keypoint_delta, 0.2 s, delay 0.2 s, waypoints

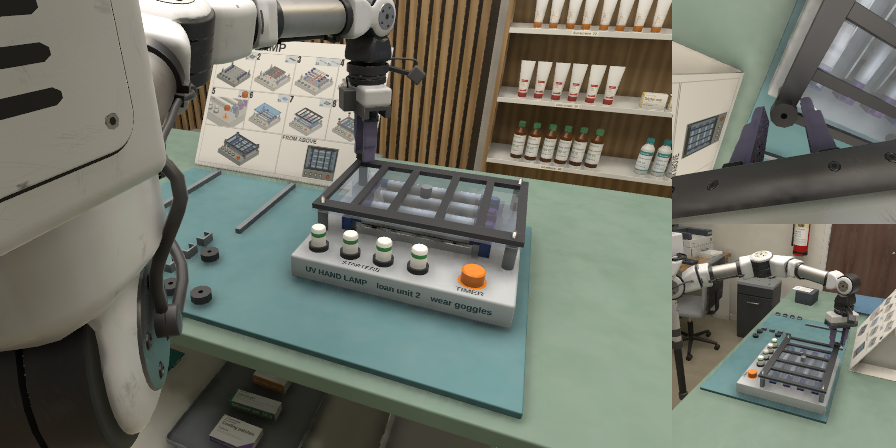R 53 278 786, 0 100 0, 28 0 -96, 35. Base. Camera 394, 0 48 88, 100 -1 0

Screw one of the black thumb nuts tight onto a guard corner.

R500500500496500492504500508 B500500500
